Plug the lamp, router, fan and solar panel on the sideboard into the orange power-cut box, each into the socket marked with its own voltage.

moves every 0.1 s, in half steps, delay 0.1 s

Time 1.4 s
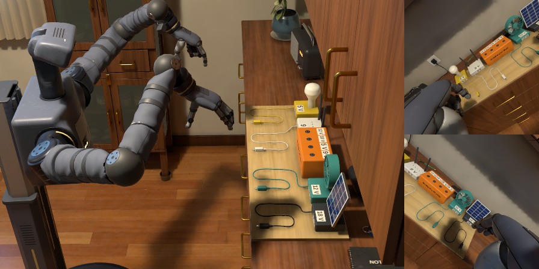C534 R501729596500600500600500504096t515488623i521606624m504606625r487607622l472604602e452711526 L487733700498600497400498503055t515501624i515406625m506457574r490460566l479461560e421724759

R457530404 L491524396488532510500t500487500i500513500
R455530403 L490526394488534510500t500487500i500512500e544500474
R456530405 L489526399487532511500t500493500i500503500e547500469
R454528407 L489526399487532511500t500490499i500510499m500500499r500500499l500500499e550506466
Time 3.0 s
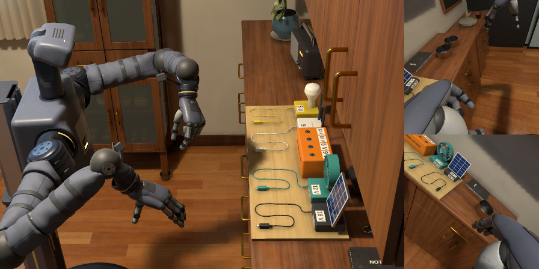C534 R468752524500600500600500504096t515488623i521606624m504606625r487607622l472604602e382743492 L478755611458589485449490585022t515480625i515428626m506456574r490460566l478461560e464736714

R499500498 L491530396487532511500e521534399
L491532398487532511500
L492530406488528508500
L491530419490524507500e499514416
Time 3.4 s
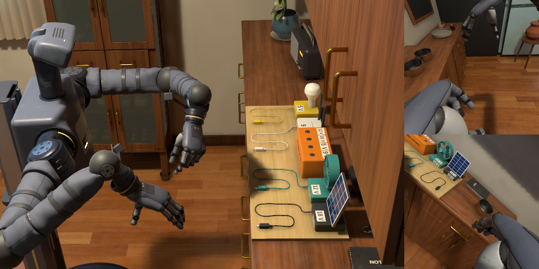C534 R468752523500600500600500504096t515488623i521606624m504606625r487607622l472604602e381743492 L476761589448585488472496596022t515480625i515428626m506456574r490460566l478461560e469743692

L492526440493518504500e497496438
L496522461494512502500e498490459
Re504504499 L498514482496508501500e496490480
hold
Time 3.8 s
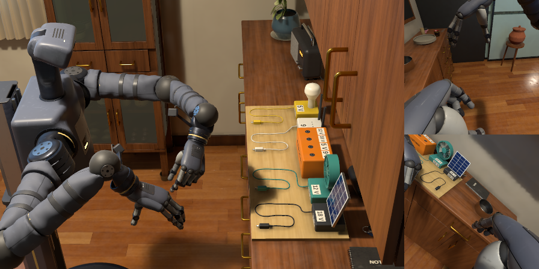C534 R468752523500600500600500504096t515488623i521606624m504606625r487607622l472604602e381743492 L474766577444582491484499599022t515480625i515428626m506456574r490460566l478461560e468744677

hold
hold
hold
hold
L500500500 B501500501
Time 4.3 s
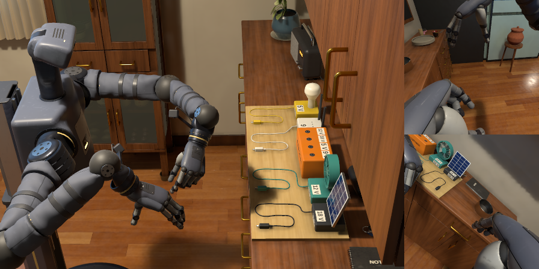C534 R468752523500600500600500504096t515488623i521606624m504606625r487607622l472604602e382744492 L474767577444582491485500599022t515480625i515428626m506456574r490460566l478461560e468743677

B507500504
B517500511
B529501520
B540501528
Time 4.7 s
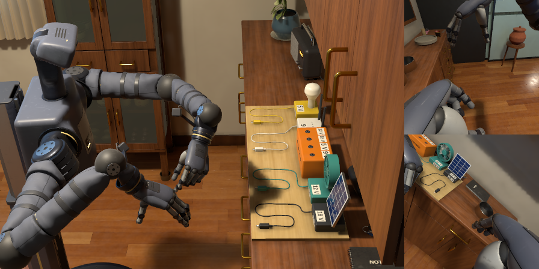C534 R474751525501600500600499506096t515488623i521606624m504606625r487607622l472604602e386744492 L479766579444582490483500599022t515480625i515428626m506456574r490460566l478461560e471743678

R512502505 L510504505 B550501532
R508502504 B557502536
B563502542
R501500504 B566503543
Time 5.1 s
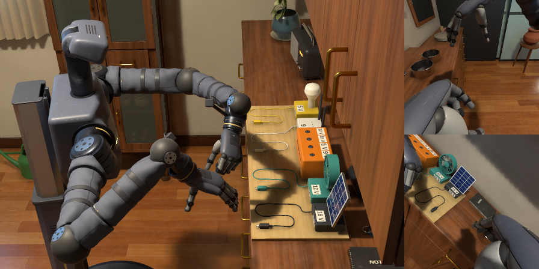C534 R507752538500600500599500516096t515488623i521606624m504606625r487607622l472604602e420744496 L506767593445582485473500596022t515480625i515428626m506456574r490460566l478461560e486743689

B567503543
B565503542
B562502539
B556502536
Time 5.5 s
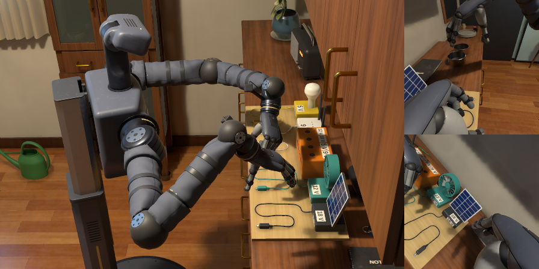C534 R546752560500600500596500529096t515488623i521606624m504606625r487607622l472604602e465744506 L539767614447582478461500592022t515480625i515428626m506456574r490460566l478461560e505743706

B548502532
B539501525
B528501517
R492498494 L492496496500500500500 B516500510
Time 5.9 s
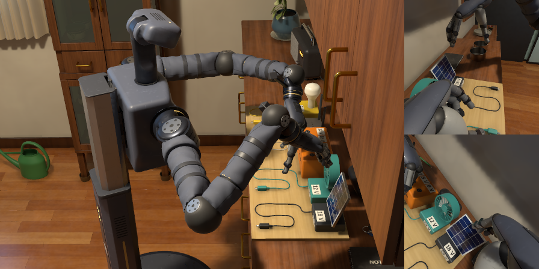C534 R571752577500600500593500537096t515488623i521606624m504606625r487607622l472604602e497744518 L559767630449582473453500588022t515480625i515428626m506456574r490460566l478461560e518743721

B506500502
B501500490
L495498497 B499500476
B499500461
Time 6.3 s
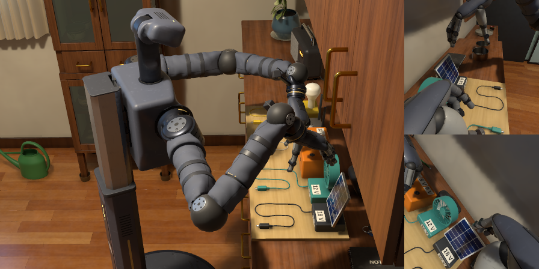C534 R572752577500600500593500536096t515488623i521606624m504606625r487607622l472604602e502744519 L560766630449582473453500589022t515480625i515428626m506456574r490460566l478461560e522743723

R501500497 L503502497 B500500449
R499500496 B500500439
B500500431
L496498499 B500500426
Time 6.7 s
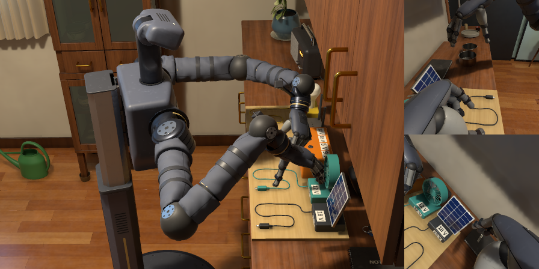C534 R559752557500600500598500521096t515488623i521606624m504606625r487607622l472604602e483744513 L557767611446582482468500595022t515480625i515428626m506456574r490460566l478461560e532743711

R497498499 B500500425
L500500500 B500500426
B500500431
B500500438
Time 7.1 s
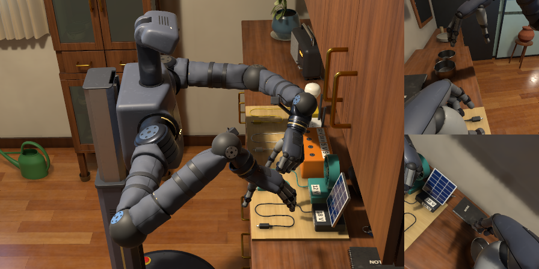C534 R537752534500600500600500499096t515488623i521606624m504606625r487607622l472604602e452744508 L546767588443582494490500599022t515480625i515428626m506456574r490460566l478461560e544743690

B500500448
R501500504 L501498504 B500500460
B500500474
R504500505 B500500489
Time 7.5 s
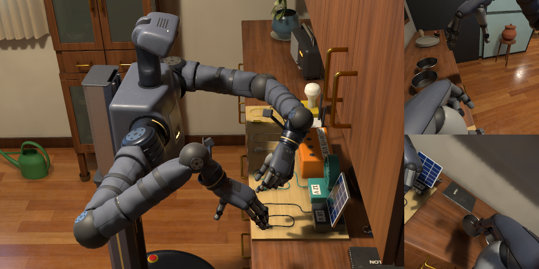C534 R520752522500600500599500485096t515488623i521606624m504606625r487607622l472604602e430744509 L536767574443582503504500600022t515480625i515428626m506456574r490460566l478461560e550743674

L504500505
hold
L501500502
hold
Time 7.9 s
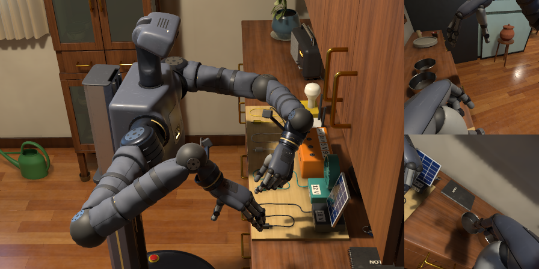C534 R519752522500600500599500484096t515488623i521606624m504606625r487607622l472604602e428744509 L536767574443582503505500600022t515480625i515428626m506456574r490460566l478461560e550743672

hold
hold
hold
L509522501e501496504
L519546500e501494504
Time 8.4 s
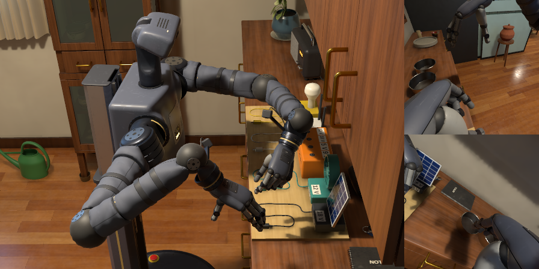C534 R519752522500600500599500484096t515488623i521606624m504606625r487607622l472604602e428744509 L536767574443582503505500600022t515480625i515428626m506456574r490460566l478461560e550743672

L532566501e499510498
L535576499e496528493
L536582501e494542487
L536580501500502500500e489542485
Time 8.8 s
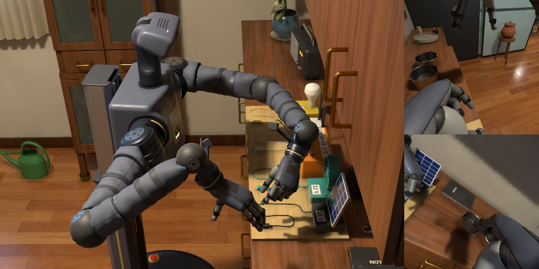C534 R519752522500600500599500484096t515488623i521606624m504606625r487607622l472604602e428744509 L542779574443582503505500600022t515480625i515428626m506456574r490460566l478461560e550746672

L530574501e488540481
L521562500e488532487
L513546500e493522490
L506532500
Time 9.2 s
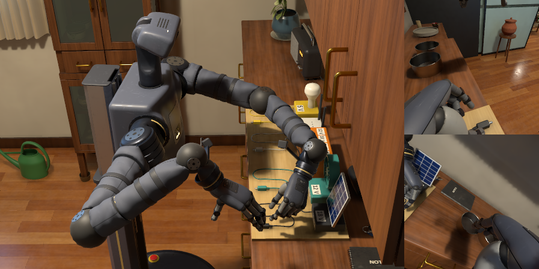C534 R519752522500600500599500484096t515488623i521606624m504606625r487607622l472604602e428744509 L548795574442582504506500600022t515480625i515428626m506456574r490460566l478461560e548754668

L502516499
hold
hold
hold
L490512503500498500500t500493500i500505500
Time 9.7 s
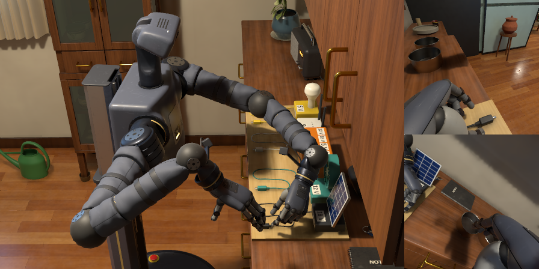C534 R519752522500600500599500484096t515488623i521606624m504606625r487607622l472604602e428744509 L549799574443582504506500600022t515480625i515428626m506456574r490460566l478461560e547756667

L482526503500496500500
L478530505500496500500t500493500i500506500
L482524502t500494500i500506500
L488518502t500495500i500506500
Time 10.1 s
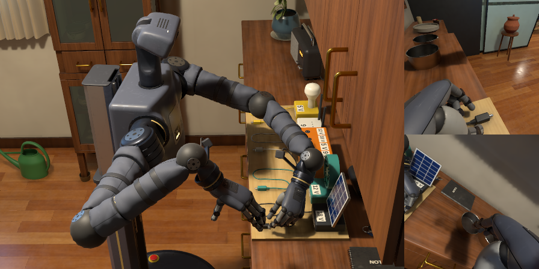C534 R519752522500600500599500484096t515488623i521606624m504606625r487607622l472604602e428744509 L546803574443582502504500600013t515473625i515432626m506457574r490460566l478461560e547759670

L492512500t499495500i500506500
L494506500t499495500i500506500
Lt500494500i501506500
Lt500496500
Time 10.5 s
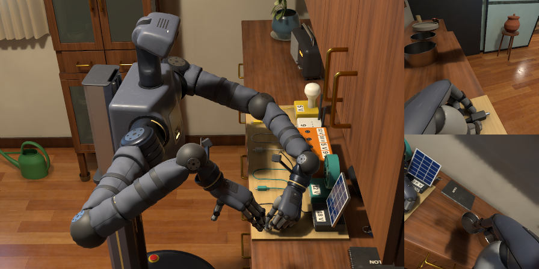C534 R519752522500600500599500484096t515488623i521606624m504606625r487607622l472604602e428744509 L544806574443582502503500600004t515467625i515439626m506457574r490460566l478461560e547760671

Lt500495498i501506498
Lt500491496i501510496m500500497r500500498l501500498
Lt501489496i502511496r500500497
L500502500t501492498i501506498m500500497r500500497l501500497
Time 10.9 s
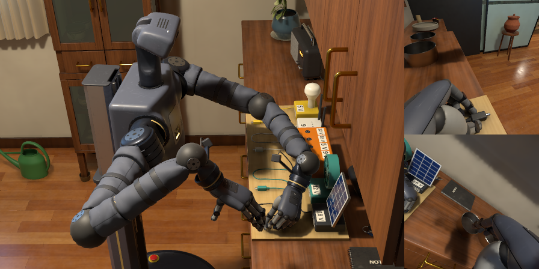C534 R519752522500600500599500484096t515488623i521606624m504606625r487607622l472604602e428744509 L544806574443582502504500600002t515466625i516442626m506456573r490460565l479461559e547760671

Lt500494498i500504498m500500497r500500497
L501496502t500492498i500506498m500500497r500500497l500500498
L501476510498500494500i501508498m500500497r500500497l500500498
L505452524496500489500m500500497l500499498e521464540
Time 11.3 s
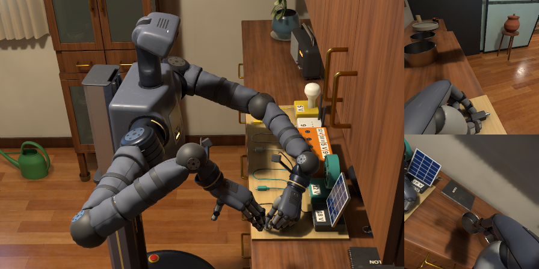C534 R519752522500600500599500484096t515488623i521606624m504606625r487607622l472604602e428744509 L544806574443582502504500600002t515466624i516441625m506456569r490460562l479461556e547760671

L512440544493504479500m500500497r500499498l501499498e527452561
L513442561490506469500t501491497i501509497m500500497r500499498l501499498e528448581
L514450571489506464500m500500497r500499498l500499498e523452593
L518456576489508464500t502489496i502510496m500499498e515452596
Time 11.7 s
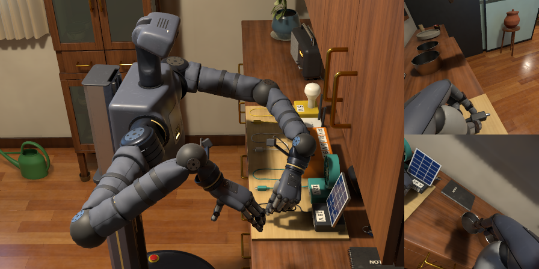C534 R519752522500600500599500484096t515488623i521606624m504606625r487607622l472604602e428744509 L546796582456590500506503600002t515466625i516441626m506456566r490459559l479460553e552752683

L520462578489508464500t502487496i502512496m500499498r500499498l500499499
L520468578491508463500t501485495i502513495l500499499
L521472579491508463500t501484495i502515495r499499499
L521476581491506463500t502483494i503517493r499499499
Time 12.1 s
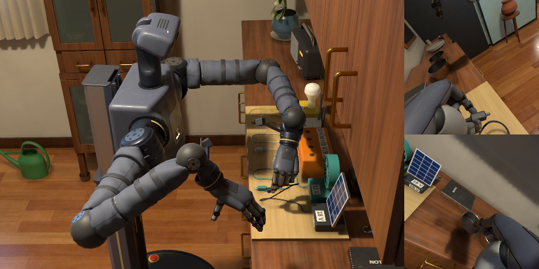C534 R519752522500600500599500484096t515488623i521606624m504606625r487607622l472604602e428744509 L551788598482598493513509599002t515465624i516442625m506455563r490459557l478458552e554743704

L521476581489506464500r499498499e481478594
L523478581491508463500e475480594
L526482582491508465500i503516494e470492591
L526486582491508465500e464500591
